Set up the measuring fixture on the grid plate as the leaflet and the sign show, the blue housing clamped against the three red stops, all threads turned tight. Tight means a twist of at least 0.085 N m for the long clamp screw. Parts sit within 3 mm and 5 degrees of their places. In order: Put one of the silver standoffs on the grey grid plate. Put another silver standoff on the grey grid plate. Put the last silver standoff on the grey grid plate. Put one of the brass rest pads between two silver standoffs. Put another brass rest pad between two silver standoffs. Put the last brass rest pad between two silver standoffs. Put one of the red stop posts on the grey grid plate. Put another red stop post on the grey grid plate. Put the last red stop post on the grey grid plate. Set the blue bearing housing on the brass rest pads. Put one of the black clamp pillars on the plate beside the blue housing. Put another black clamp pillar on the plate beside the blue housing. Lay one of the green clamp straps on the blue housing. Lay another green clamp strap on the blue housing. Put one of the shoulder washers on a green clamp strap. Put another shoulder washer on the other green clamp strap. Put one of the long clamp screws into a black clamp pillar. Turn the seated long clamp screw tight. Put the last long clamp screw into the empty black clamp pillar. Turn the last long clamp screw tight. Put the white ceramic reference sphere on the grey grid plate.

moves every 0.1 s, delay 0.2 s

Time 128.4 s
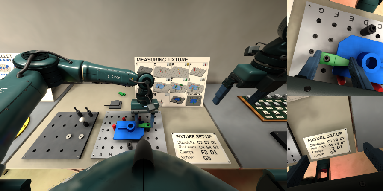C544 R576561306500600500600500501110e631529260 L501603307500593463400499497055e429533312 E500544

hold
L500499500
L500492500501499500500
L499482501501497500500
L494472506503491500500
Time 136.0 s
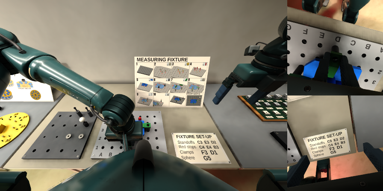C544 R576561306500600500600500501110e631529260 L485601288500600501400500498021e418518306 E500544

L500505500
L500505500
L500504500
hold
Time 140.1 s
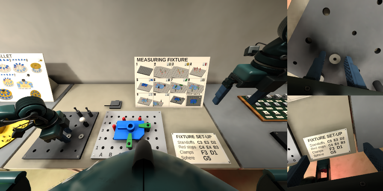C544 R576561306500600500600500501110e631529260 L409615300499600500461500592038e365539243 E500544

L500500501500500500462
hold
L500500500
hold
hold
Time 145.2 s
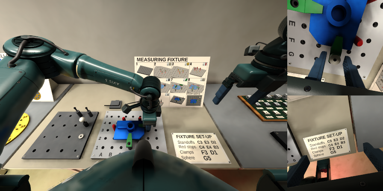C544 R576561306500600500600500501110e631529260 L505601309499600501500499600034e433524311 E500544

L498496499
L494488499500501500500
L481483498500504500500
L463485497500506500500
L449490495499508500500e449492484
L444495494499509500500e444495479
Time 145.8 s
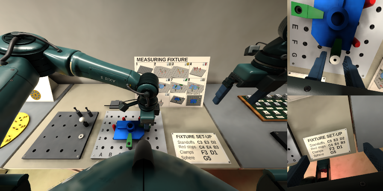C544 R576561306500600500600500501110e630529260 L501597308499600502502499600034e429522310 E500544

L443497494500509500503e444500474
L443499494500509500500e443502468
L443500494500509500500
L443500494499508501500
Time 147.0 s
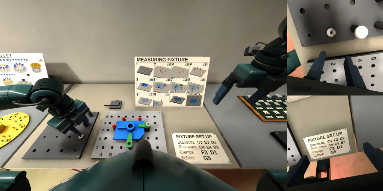C544 R576561306500600500600500501110e631529260 L432600301500600501537499593037e370533261 E500544

L494520500
L498509500500500500500e501499501
Le501497501
hold
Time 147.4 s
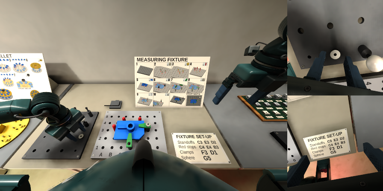C544 R576561306500600500600500501110e631529260 L424611300499600501538500593037e368537255 E500544

hold
hold
L500504500
L500508500
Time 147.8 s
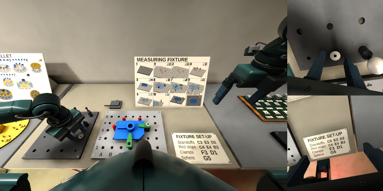C544 R576561306500600500600500501110e631529260 L424612300499600500538500593037e368536255 E500544

L500509501
L500508500500500500463
L501505500
hold
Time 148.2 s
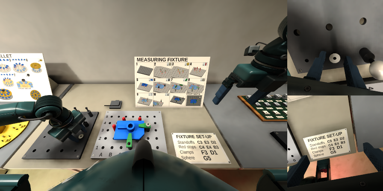C544 R576561306500600500600500501110e631529260 L424614300499600501538500593037e368537256 E500544

L500500500
hold
hold
L500498500
L501490500500503500500
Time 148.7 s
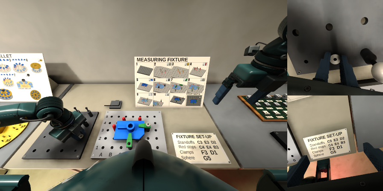C544 R576561306500600500600500501110e631529260 L424615300499600501538500593019e368537256 E500544

L503479500500508500500
L510468498500516500500
L520463495500523500500
L532466492499527501500
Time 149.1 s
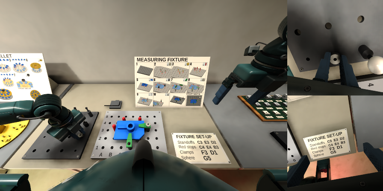C544 R576561306500600500600500501110e631529260 L425609300500600501545499589019e368535255 E500544

L541474491499528501500e516478539
L547484491500528500500e524477547
L549491490500527500500e529480550
L551496488499527499500e537483552
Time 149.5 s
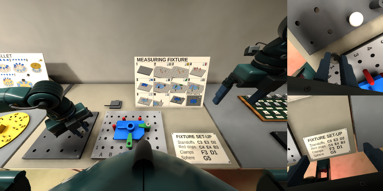C544 R576561306500600500600500501110e631529260 L438597297499600501573500569019e371530265 E500544

L551499489499527499500
L552501489500528499500
L551503490500527499500
L549505491500521499500e554495537
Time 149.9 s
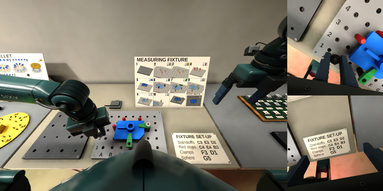C544 R576561306500600500600500501110e631529260 L459595293499600501594501535019e387522287 E500544

L544507492500515499500e552498529
L533509494500508499500e539503520
L521511496e525508513
L509508498
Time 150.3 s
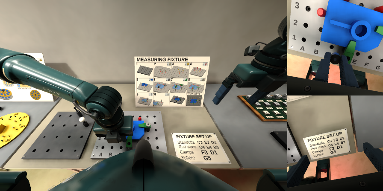C544 R576561306500600500600500501110e630529260 L479596289499600501600501503019e409520303 E500544

L503503499
L500500500500500500500
hold
hold
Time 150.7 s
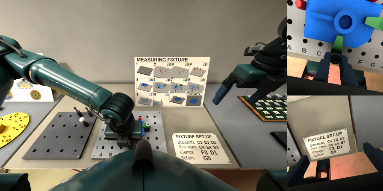C544 R576561306500600500600500501110e631529260 L485600288500600501600500501019e416522307 E500544

L500501500
L501502500
L501503500
L500503500
L500503500
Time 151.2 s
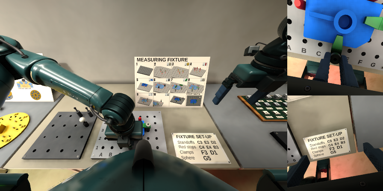C544 R576561306500600500600500501110e631529260 L485600288500600501600500501019e416523307 E500544

L500503500
hold
hold
L500501500500500500515
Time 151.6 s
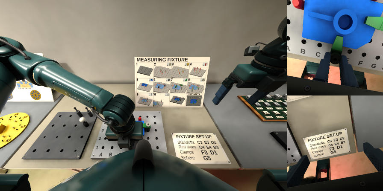C544 R576561306500600500600500501110e631529260 L485601288500600501600500501019e417523307 E500544

hold
hold
hold
L500498500
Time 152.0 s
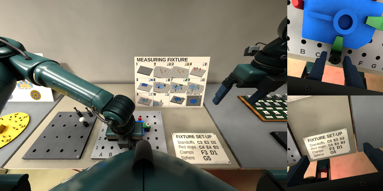C544 R576561306500600500600500501110e631529260 L485602288500600501600500501034e417524307 E500544

L498489500500497500500
L494480503500493500500
L481476511500486500500
L466477519500479500500
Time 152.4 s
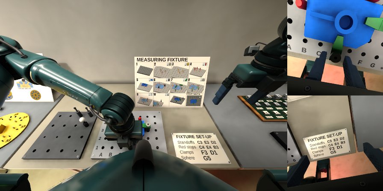C544 R576561306500600500600500501110e631529260 L485599288500600501600500504034e416523307 E500544

L455483525500474500500
L452490527500474500491
L451495528500473501500e454504462
L450497528500473501500e462505462
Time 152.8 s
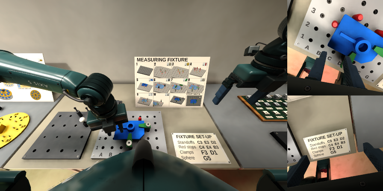C544 R576561306500600500600500501110e631529260 L467590298500600501592499539033e394520293 E500544

L450499528500474500500e467509463
L450500529500474500500
L450501529500474501500
L450501529500473501500
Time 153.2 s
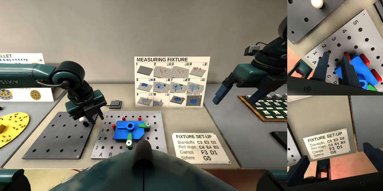C544 R576561306500600500600500501110e631529260 L448589308500600500574500567025e381522280 E500544

L451501528500474501500
L451503528500475501500
L453505527500479500500
L457508525501485500500e497503493
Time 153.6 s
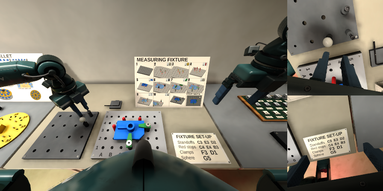C544 R576561306500600500600500501110e631529260 L427589320500600500543500590025e374527269 E500544

L467511519501492501500
L479512513
L490509506
hold
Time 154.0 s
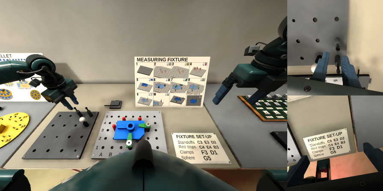C544 R576561306500600500600500501110e631529260 L410594329500600500525500597025e372529265 E500544

hold
hold
hold
L500504501
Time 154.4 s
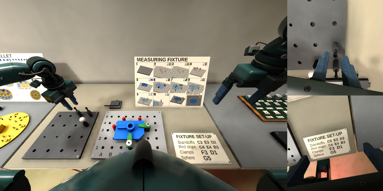C544 R576561306500600500600500501110e631529260 L409595329499600500525500597025e372530265 E500544

L500507501
L500508500
L500507500500500500475
hold
hold
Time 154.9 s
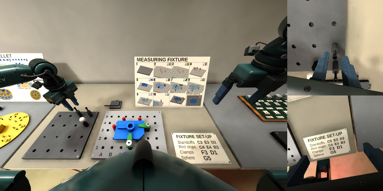C544 R576561306500600500600500501110e631529260 L409597330499600500525500597025e372530266 E500544

hold
hold
hold
L500499500
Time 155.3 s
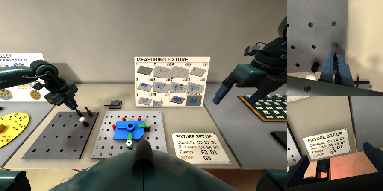C544 R576561306500600500600500501110e631529260 L409598330499600500525500597009e372530266 E500544

L500492500
L500483500
L500478500
L501476500500499500500
L502474499500495500500
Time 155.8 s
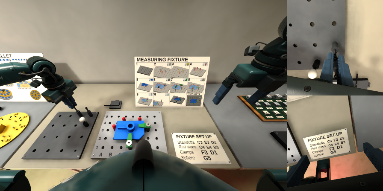C544 R576561306500600500600500501110e631529260 L409593330499600500525500597009e372530265 E500544

L506472498500489500500
L521471495499479500500
L537472491499470500500e509483513
L548479488499465500500e512481517
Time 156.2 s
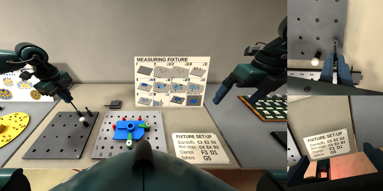C544 R576561306500600500600500501110e631529260 L413581329500600500508500600009e372526266 E500544

L553487487500464500500e515482521
L555493487500463499500e518483524
L555497486500463499500e521482525
L556499486500463499500
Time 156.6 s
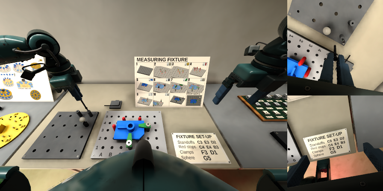C544 R576561306500600500600500501110e631529260 L432574325499600500464499593009e377520272 E500544

L556500486500463499500
L556500487500463499500
L556500486500463500500e539478527
L556500486500463500500e545477525
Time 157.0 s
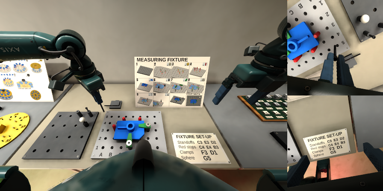C544 R576561306500600500600500501110e631529260 L459574318500600501418500557009e391511286 E500544

L556501486500462500500e549479523
L555502487500462499500e550482520
L554503488500464499500e552484516
L552505488500471500500
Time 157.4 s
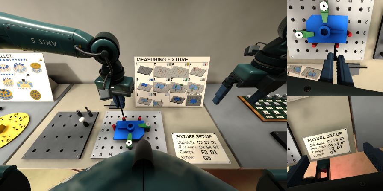C544 R576561306500600500600500501110e631529260 L480574313499600501401499513009e406504295 E500544

L549507488500479500500
L537511492500488499500
L523513495
L510509498
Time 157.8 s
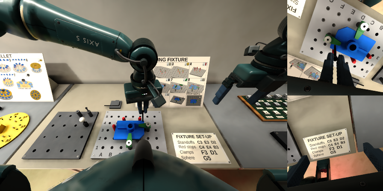C544 R576561306500600500600500501110e630529260 L501576308499600501403499475009e428498301 E500544

hold
hold
L500500500
hold
L500502502501500501500
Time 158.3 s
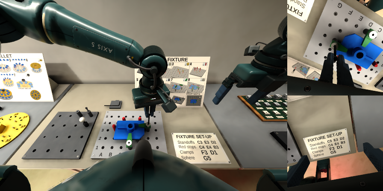C544 R576561306500600500600500501110e631529260 L505579307500600501404500473009e435500302 E500544

L499504504
L499505503501500501500
L499505502
L500505500
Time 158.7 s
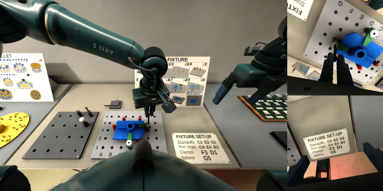C544 R576561306500600500600500501110e631529260 L505581308499600502404499473009e435500303 E500544

L500506500
hold
hold
hold
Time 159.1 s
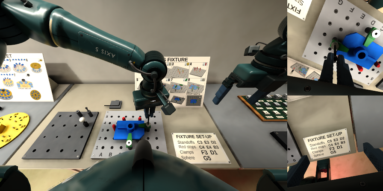C544 R576561306500600500600500501110e631529260 L505583309498600502404499473009e436501303 E500544

L500502499
L500505498
L500507499
L500508500
hold
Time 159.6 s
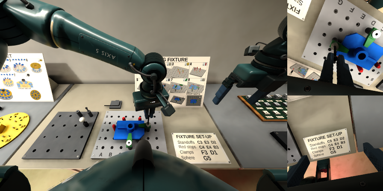C544 R576561306500600500600500501110e631529260 L505584308498600502404499473009e436501303 E500544

hold
hold
L500508500500486500500
L500517499500472499500
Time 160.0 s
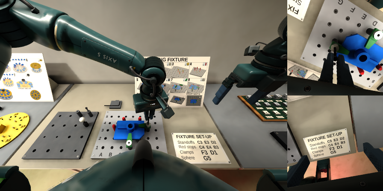C544 R576561306500600500600500501110e631529260 L505586308499600502404499473009e437502304 E500544

L500521499500466499500
L500519500501466500500
L500515500501466500500
L500512500500466499500
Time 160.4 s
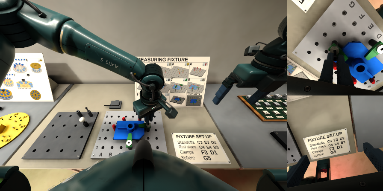C544 R576561306500600500600500501110e631529260 L505592308499600502417500444009e439502304 E500544

L500509500500465499500
L500507500500468500500
L500504500500480500500
L499501500500492500500
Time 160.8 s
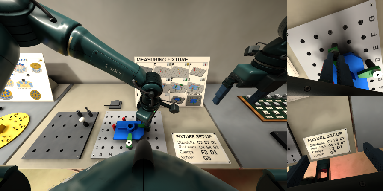C544 R576561306500600500600500501110e631529260 L505597308499600502454501411009e443501304 E500544

L499501500
hold
L499501500500504500500
L499501500500523501500
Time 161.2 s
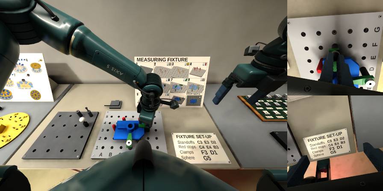C544 R576561306500600500600500501110e631529260 L505598308499600502471502404009e444500303 E500544

L499501500500545501500
L499501500499556501500
L499501500499558501500e493512506
L500501500499557501500
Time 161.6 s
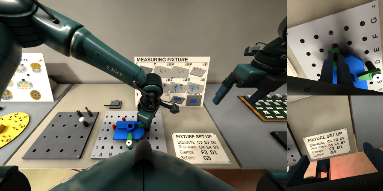C544 R576561306500600500600500501110e631529260 L505598308499600502443501418009e442503305 E500544

L500501500500557501500
L500501500499558501500
L500501500499558500500
L500501500499558500500
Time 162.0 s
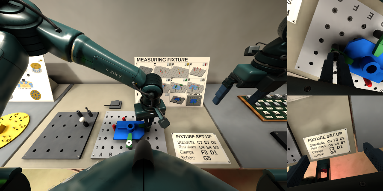C544 R576561306500600500600500501110e631529260 L505598308498600502401499487009e440508307 E500544

L500500500500558500500e496507502
L500500500500558501500
L500500500499558501500
L500500500499557501500
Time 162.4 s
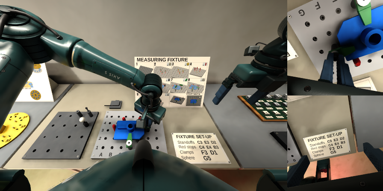C544 R576561306500600500600500501110e631529260 L505598308499600502424498565009e437512308 E500544

L500500500499557501500
L500500500499557500500e496508502
L500500500499557500500
L500500500500557501500
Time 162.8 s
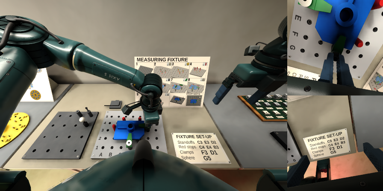C544 R576561306500600500600500501110e631529260 L505598308498600502497498600009e436516310 E500544

L500500500500557501500
L500500500499557501500e499504501
L500500500499557501500
L500500500499556501500
